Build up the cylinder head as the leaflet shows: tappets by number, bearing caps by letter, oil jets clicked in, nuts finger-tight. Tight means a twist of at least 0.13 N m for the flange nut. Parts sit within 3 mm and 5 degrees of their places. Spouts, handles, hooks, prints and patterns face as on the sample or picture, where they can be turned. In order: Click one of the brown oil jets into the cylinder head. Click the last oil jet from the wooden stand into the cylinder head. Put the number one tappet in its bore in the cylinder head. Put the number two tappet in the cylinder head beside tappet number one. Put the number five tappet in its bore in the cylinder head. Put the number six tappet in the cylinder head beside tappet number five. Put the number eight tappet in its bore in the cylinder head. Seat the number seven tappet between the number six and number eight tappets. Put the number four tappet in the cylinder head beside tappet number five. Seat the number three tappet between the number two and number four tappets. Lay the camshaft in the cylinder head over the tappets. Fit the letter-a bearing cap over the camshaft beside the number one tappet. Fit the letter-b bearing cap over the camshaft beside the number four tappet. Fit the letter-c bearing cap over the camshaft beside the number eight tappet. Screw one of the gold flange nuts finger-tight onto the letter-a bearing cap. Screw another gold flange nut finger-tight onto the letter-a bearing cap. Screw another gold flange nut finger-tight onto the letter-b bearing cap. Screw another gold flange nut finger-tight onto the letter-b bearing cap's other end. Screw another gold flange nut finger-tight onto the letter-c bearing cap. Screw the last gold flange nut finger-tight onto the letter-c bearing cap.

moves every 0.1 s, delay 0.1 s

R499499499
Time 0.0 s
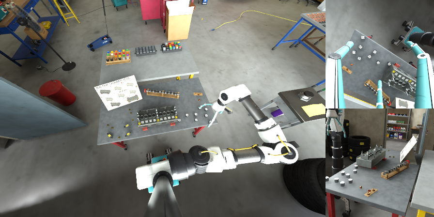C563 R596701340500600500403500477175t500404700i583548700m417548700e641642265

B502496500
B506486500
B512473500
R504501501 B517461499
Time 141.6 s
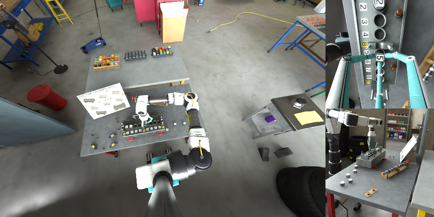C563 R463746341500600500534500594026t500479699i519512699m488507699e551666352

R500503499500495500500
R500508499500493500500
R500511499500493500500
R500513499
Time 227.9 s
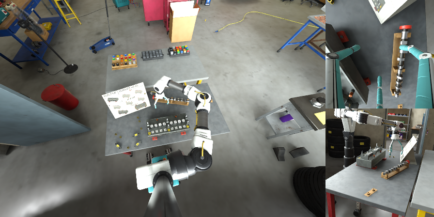C563 R498749399501600506558495581138t500425700i565538699m435538700e572662349

R557522542502467497500
R547521535502472498500
R536519527502478498500
R522515517502486499500
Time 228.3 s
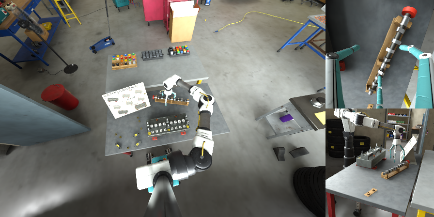C563 R517757414501600507524493597138t500425700i565538699m435538700e578666346

R512511509501492499500
hold
R501502500
hold
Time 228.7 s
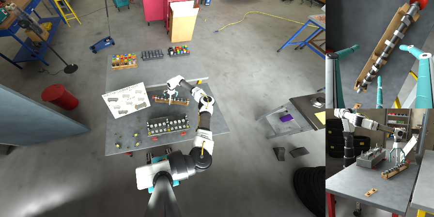C563 R523762419501600508511492599138t500425700i565538699m435538700e578668346

hold
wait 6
R498498498
hold
hold
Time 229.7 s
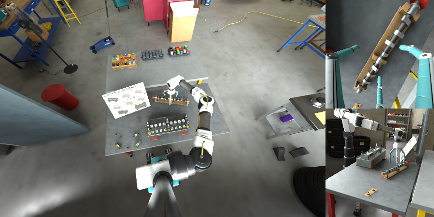C563 R523762419501600508511492599138t500425700i565538699m435538700e578668346

hold
Rt500508500i501500500m499500500
Rt500513501
Rt500513501
Rt500513501
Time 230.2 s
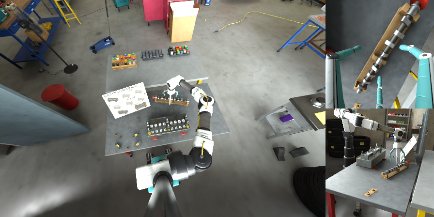C563 R522762419501600508511492599133t500432700i566538699m434538700e578668346

Rt500513500
Rt500513500
Rt500512500
Rt500510500
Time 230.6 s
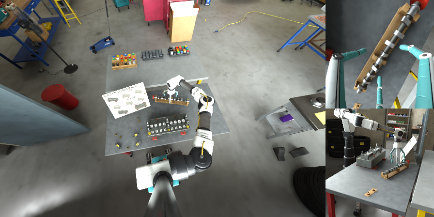C563 R522762419501600508511492599122t500449701i566538699m434538700e578668346

Rt500509500
Rt500509500
Rt500508500
Rt500508500
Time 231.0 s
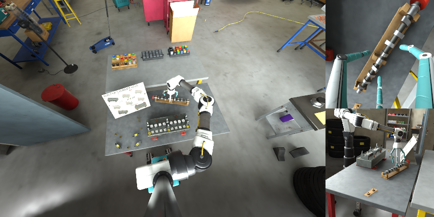C563 R522762419501600508511492599114t500462701i566538699m434538700e578668346

Rt500508500
Rt500508500
Rt500508500
Rt500508500
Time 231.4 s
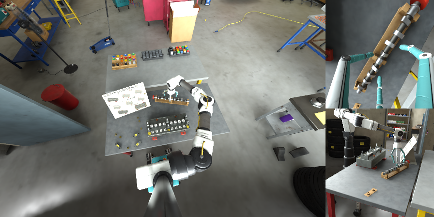C563 R522762419501600508511492599107t500473701i566538699m434538700e578668346

Rt500508499
Rt500508499
Rt500508499
hold
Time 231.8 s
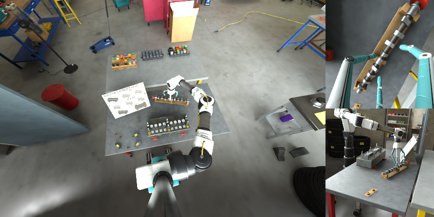C563 R522762419501600508511492599100t500483700i566538699m434538700e578668346

Rt500503500
hold
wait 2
R499503499
R499508499501501500500
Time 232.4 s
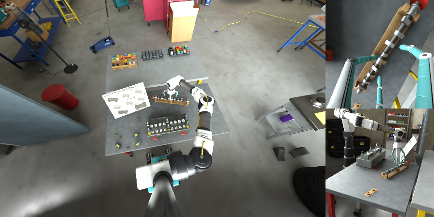C563 R522762419501600508511492599096t500489700i566538699m434538700e578668346

R499516499502502499500
R499522500
R499525500
R499525500501501500500
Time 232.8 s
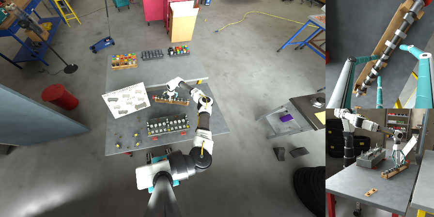C563 R522768419502600510513490599096t500489700i566538699m434538700e577670346

R500519501
R500511500
hold
R499501499
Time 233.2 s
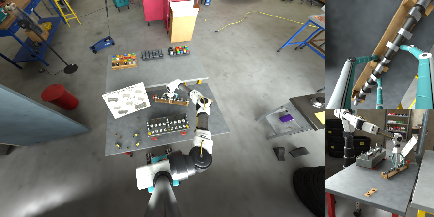C563 R522774420502599510514490599096t500489700i566538699m434538700e575674346

hold
hold
hold
Rt500515496i488494500m511494500
Rt500528488
